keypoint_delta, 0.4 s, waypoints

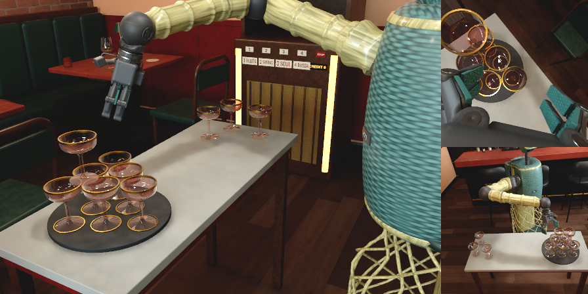R -295 350 1120, -35 94 -4, -9 0 100, 112. Base. Camera 621, -1 38 92, 100 2 0

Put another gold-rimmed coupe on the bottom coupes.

R566532625471500520531499519
